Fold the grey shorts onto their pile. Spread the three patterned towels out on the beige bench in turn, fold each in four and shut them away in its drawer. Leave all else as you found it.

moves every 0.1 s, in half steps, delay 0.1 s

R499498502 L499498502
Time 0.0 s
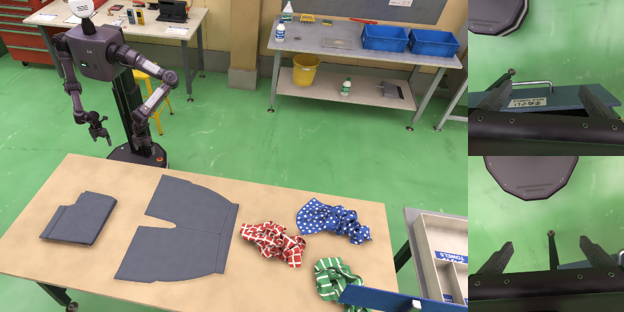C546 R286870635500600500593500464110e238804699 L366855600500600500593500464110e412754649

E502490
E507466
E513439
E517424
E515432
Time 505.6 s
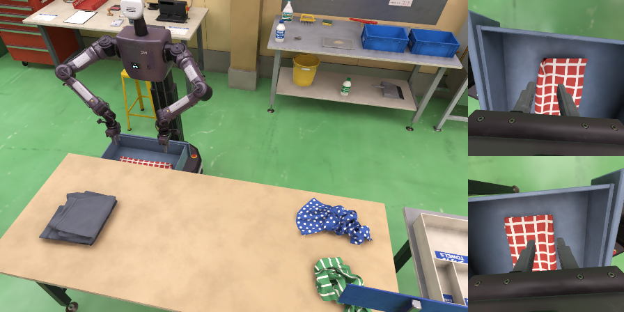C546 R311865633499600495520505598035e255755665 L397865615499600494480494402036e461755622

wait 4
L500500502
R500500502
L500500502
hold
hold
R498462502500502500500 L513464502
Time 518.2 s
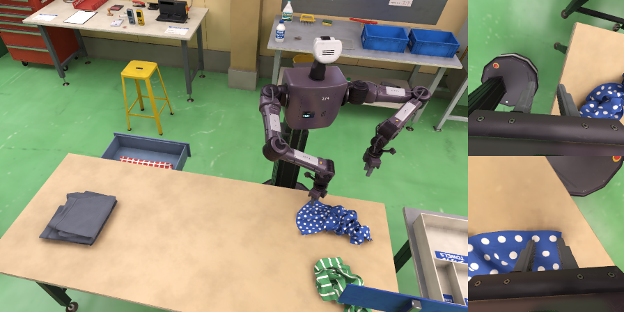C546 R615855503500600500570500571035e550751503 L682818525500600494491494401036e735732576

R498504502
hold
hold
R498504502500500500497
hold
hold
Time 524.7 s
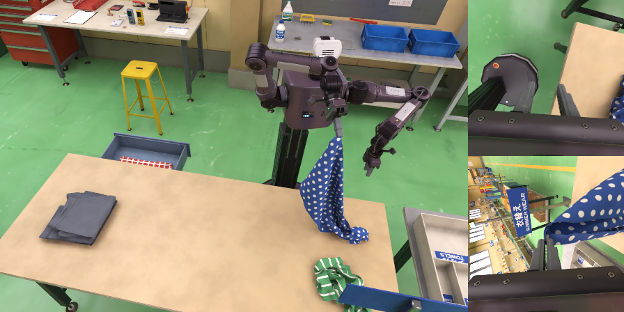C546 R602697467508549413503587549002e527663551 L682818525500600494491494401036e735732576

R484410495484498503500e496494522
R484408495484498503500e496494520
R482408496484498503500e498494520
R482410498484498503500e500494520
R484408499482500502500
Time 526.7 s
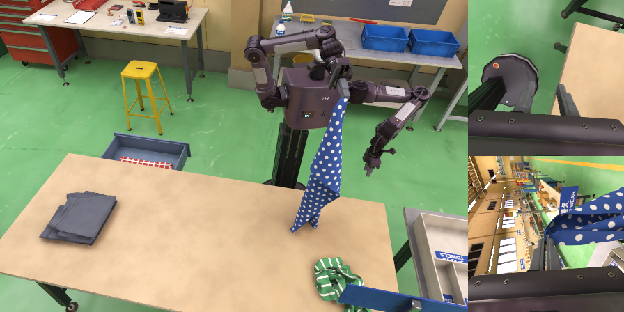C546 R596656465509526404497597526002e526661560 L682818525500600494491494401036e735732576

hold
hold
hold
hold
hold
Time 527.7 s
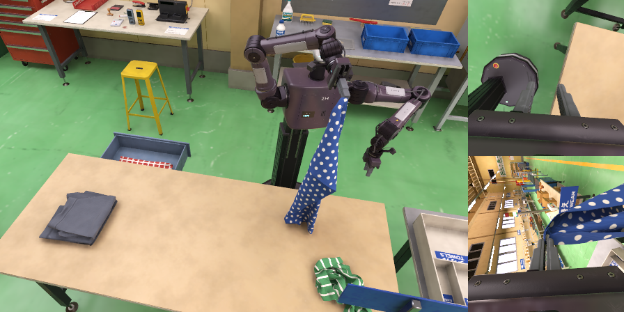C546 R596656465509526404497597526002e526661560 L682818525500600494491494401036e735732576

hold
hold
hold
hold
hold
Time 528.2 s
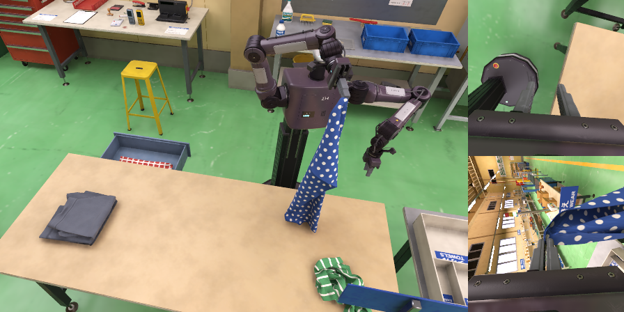C546 R596656465509526404497597526002e526661560 L682818525500600494491494401036e735732576

hold
hold
hold
hold
hold
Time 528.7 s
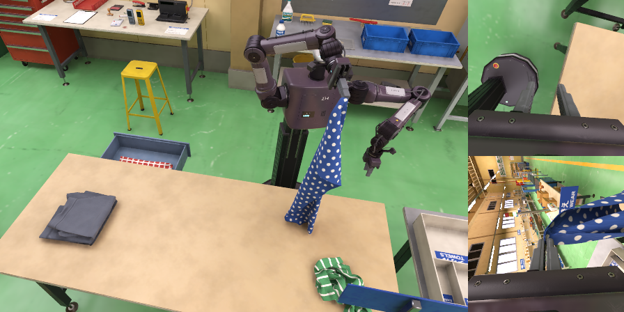C546 R596656465509526404497597526002e526661560 L682818525500600494491494401036e735732576

hold
hold
hold
hold
hold
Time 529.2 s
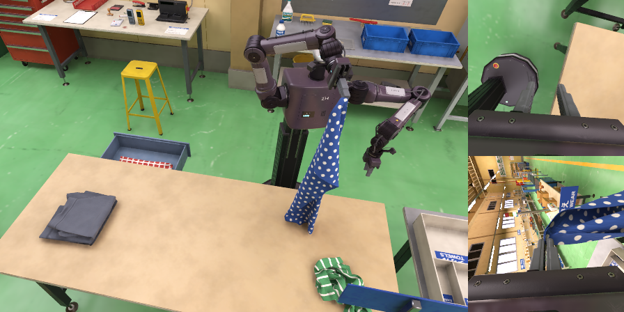C546 R596656465509526404497597526002e526661560 L682818525500600494491494401036e735732576

hold
hold
hold
hold
hold
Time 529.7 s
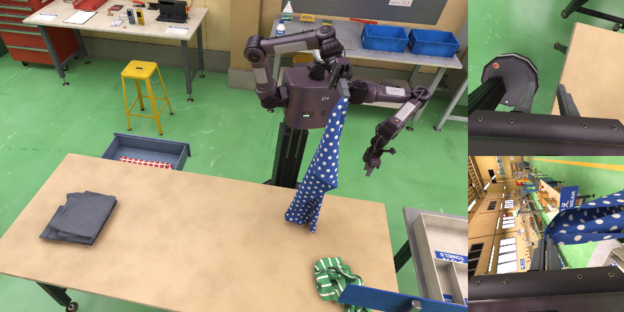C546 R596656465509526404497597526002e526661560 L682818525500600494491494401036e735732576

hold
hold
hold
hold
hold
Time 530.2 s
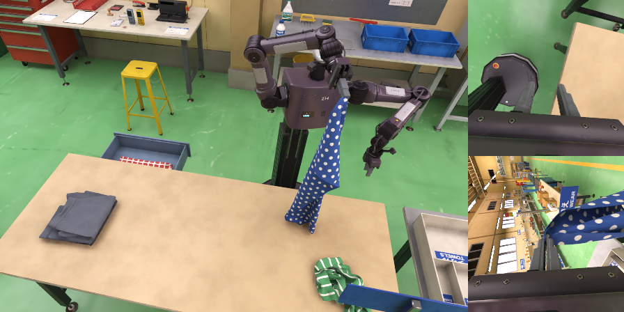C546 R596656465509526404497597526002e526661560 L682818525500600494491494401036e735732576

hold
hold
hold
hold
hold
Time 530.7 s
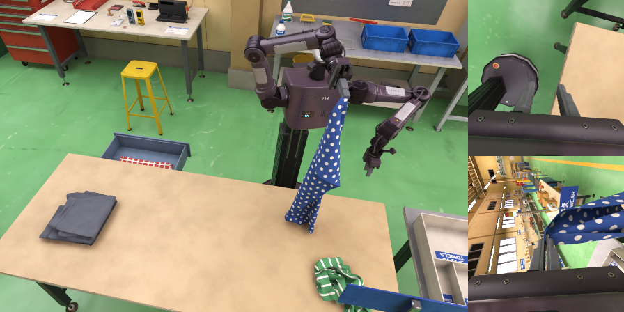C546 R596656465509526404497597526002e526661560 L682818525500600494491494401036e735732576

hold
hold
hold
hold
hold
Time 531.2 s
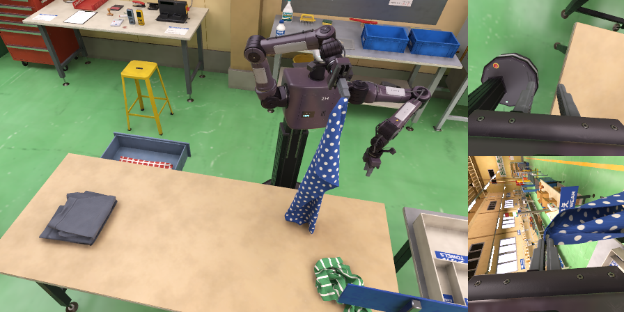C546 R596656465509526404497597526002e526661560 L682818525500600494491494401036e735732576

hold
hold
hold
hold
hold
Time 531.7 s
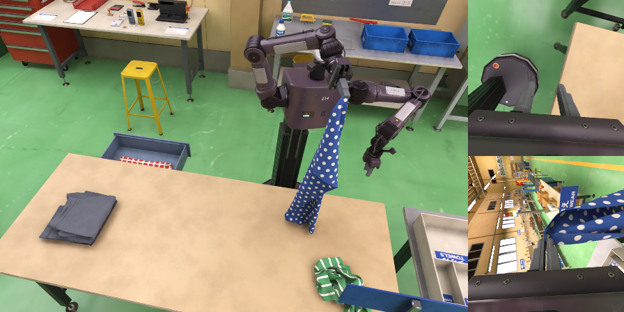C546 R596656465509526404497597526002e526661560 L682818525500600494491494401036e735732576

hold
R474508500 L489502489
R450518497 L480506474
R436522494 L475506468
R438524496e447526489 L473506469500498500500
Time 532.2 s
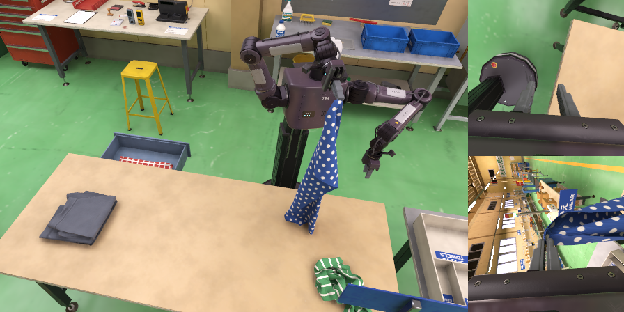C546 R590658465509526404497597526002e521663559 L680819521500600494491494401036e734732571

R446524499e449530481 L474506472
R452524502e452534478 L476506474500498500500
R454526500502500500500 L476506474
R454528500504500500500 L474506474500498500500
R452530500506500501500 L472506473500496500500
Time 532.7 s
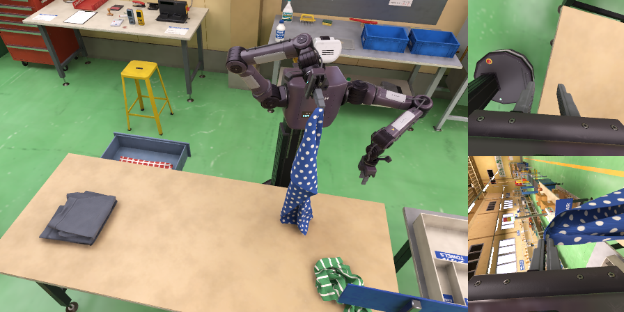C546 R576666463509527404497596527002e507671556 L673821513500600495493495400036e730733559

R452532500506500501500 L470506475500496500500e476494452
R454534500506500501500e465536485 L470504475e476486454
R456534500506500501500e467536483 L472504475500498500500e476490458
R458534498506500501500 L472506475500496500500
R460534500506500501500 L472504475500496500500
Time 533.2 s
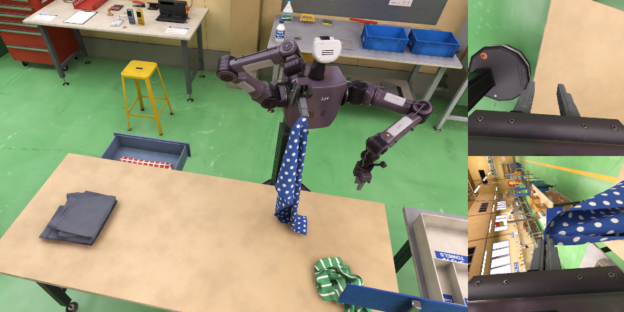C546 R563675462509533406497595532002e496680554 L665823505500600495496495400036e724731546

R460536502506502501500 L470504477
R462538501506502501500 L468504479498496500500
R464540501506500501500 L468504481
R464542501 L468504479500496500500
R466542501504500500500 L466504479
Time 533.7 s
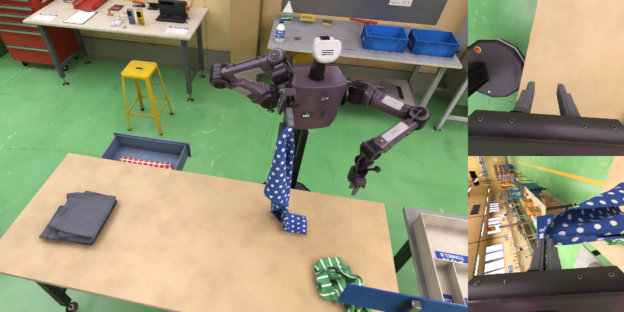C546 R553686461509538408497593538002e488690555 L657825498501600495499495400036e717733537

R470540501506500501500 L468504481500498502500
R482524502 L481502490
hold
hold
hold
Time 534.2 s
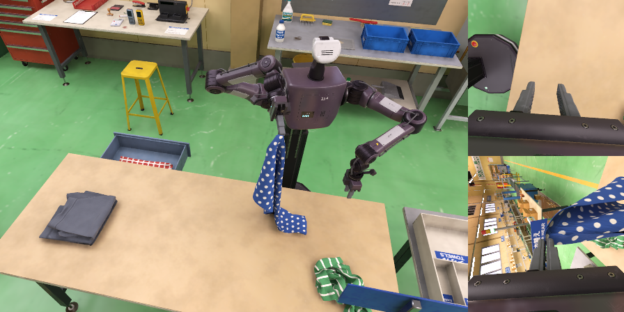C546 R547693461509540409497591540002e484697556 L651826494500600495501495400036e712734531

hold
hold
hold
R502498504
hold
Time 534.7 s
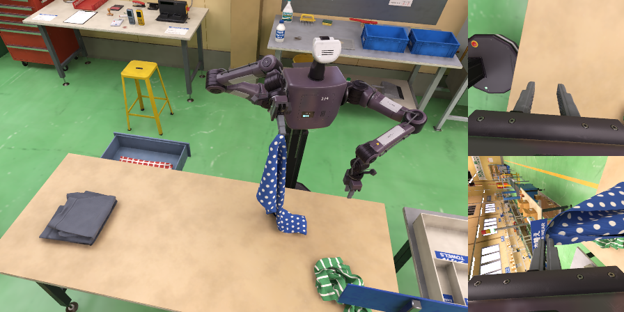C546 R547693461509540409496591540002e484697556 L651826495500600495501495400036e712734531

hold
hold
hold
hold
hold
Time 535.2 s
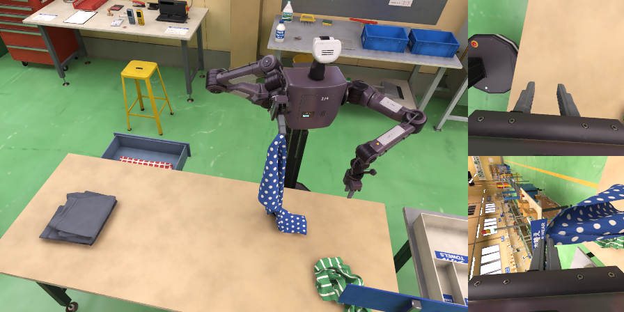C546 R547693461509540409496591540002e484697556 L651826495500600495501495400036e712734531

hold
hold
hold
hold
hold
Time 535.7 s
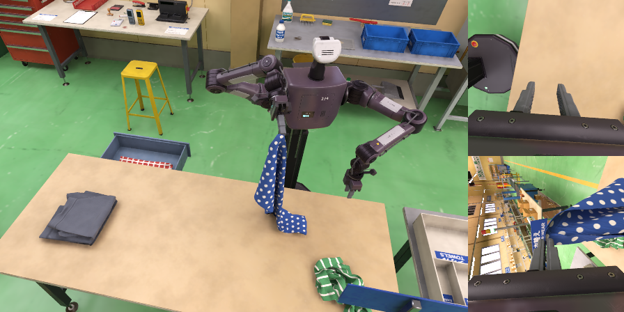C546 R547693461509540409496591540002e484697556 L651826495500600495501495400036e712734531

hold
hold
hold
hold
hold
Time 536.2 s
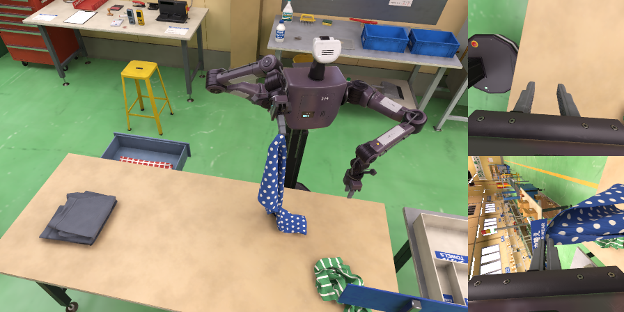C546 R547693461509540409496591540002e484697556 L651826495500600495501495400036e712734531

hold
hold
hold
hold
hold
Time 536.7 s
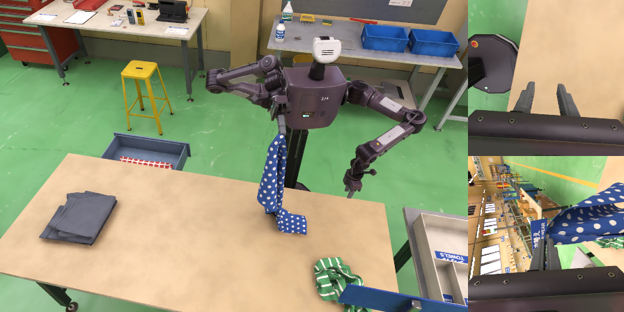C546 R547693461509540409496591540002e484697556 L651826495500600495501495400036e712734531

hold
hold
hold
hold
hold
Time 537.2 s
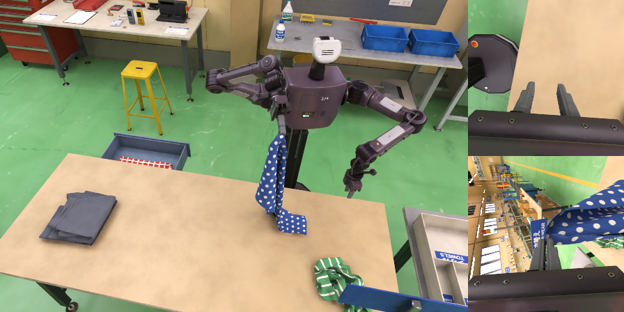C546 R547693461509540409496591540002e484697556 L651826495500600495501495400036e712734531

hold
hold
hold
hold
hold
